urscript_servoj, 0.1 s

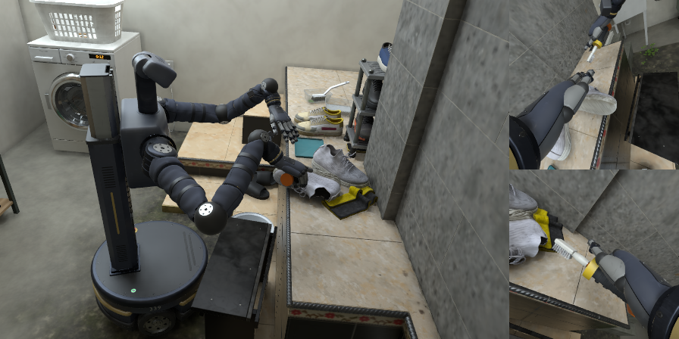R joints 76 71 -53 122 51 -96 63, 517 -375 831, 17 -12 -98, 89 -41 21, 0, tips 65 96 78, 21 42 88, 5 38 83, -11 38 76, -29 41 67. L joints 77 10 -42 81 83 -89 -10, 541 -52 857, -10 -17 -98, -27 95 -14, 30, tips 55 -104 74, 27 -143 97, 4 -154 102, -18 -145 98, -40 -123 85. Torso joints 398. Base. Camera 44 -1355 1564, 26 81 -53, 96 -27 6
servoj([1.3245, 1.2479, -0.9243, 2.1347, 0.8957, -1.6763, 1.1010]) # right
rq_move(255) # right
set_thumb([0.065, 0.096, 0.078]) # right
set_index([0.021, 0.042, 0.088]) # right
set_middle([0.005, 0.038, 0.083]) # right
set_ring([-0.011, 0.038, 0.076]) # right
set_little([-0.029, 0.041, 0.067]) # right
servoj([1.3353, 0.1754, -0.7266, 1.4068, 1.4547, -1.5567, -0.1807]) # left
rq_move(176) # left
set_thumb([0.055, -0.104, 0.074]) # left
set_index([0.027, -0.143, 0.097]) # left
set_middle([0.004, -0.154, 0.102]) # left
set_ring([-0.018, -0.145, 0.098]) # left
set_little([-0.040, -0.123, 0.085]) # left
set_torso([0.398])
set_base([0.000, 0.000, 0.0000])

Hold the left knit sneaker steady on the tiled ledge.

servoj([1.3251, 1.2469, -0.9242, 2.1335, 0.8963, -1.6772, 1.1002]) # right
set_thumb([0.064, 0.095, 0.080]) # right
set_index([0.021, 0.041, 0.082]) # right
set_middle([0.005, 0.038, 0.076]) # right
set_ring([-0.011, 0.037, 0.072]) # right
set_little([-0.029, 0.041, 0.066]) # right
servoj([1.3352, 0.1753, -0.7267, 1.4059, 1.4548, -1.5566, -0.1815]) # left
set_index([0.027, -0.142, 0.098]) # left
set_ring([-0.018, -0.145, 0.097]) # left
set_base([0.006, 0.000, 0.0060])
